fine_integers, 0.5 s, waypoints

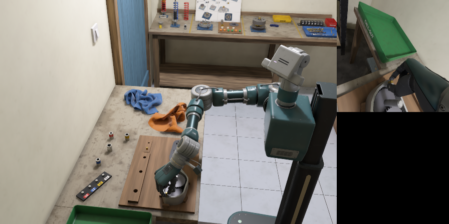R 479 286 78, 2 0 -100, 75 66 1, 2, tips 15 34 125, 16 56 125, 6 44 67, -10 42 59, -22 41 54. Base. Camera 273 1161 1128, 18 -79 -58, -98 -21 -1
47921,28554,7845,12889,28474,83,152,1467,3369,12465,1625,5632,12546,649,4409,6655,-1002,4193,5902,-2186,4095,5378,0,0,0

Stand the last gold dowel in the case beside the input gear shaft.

47909,28566,7977,12885,28471,98,767,1472,3068,12466,1526,6266,12545,651,4308,7184,-1002,4093,6402,-2186,4095,5578,4,2,-1
